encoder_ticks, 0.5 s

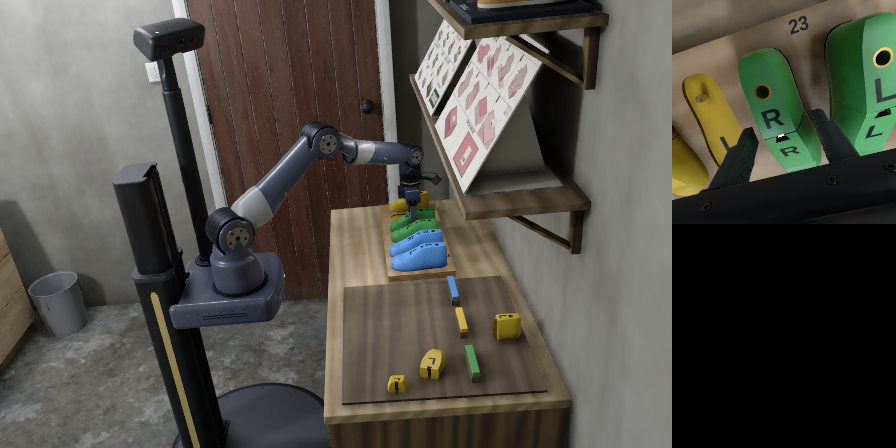R joints -30 64 43 0 72 31, 602 318 62, 0 0 -100, -1 -100 0, 58. Torso joints 498. Base. Camera 438 -1531 1005, -5 89 -45, 99 0 -10
1703,2780,2542,2049,2868,2398,58,498,0,0,2048

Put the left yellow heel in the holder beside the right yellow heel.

1714,2733,2537,2043,2913,2388,58,498,0,0,2048
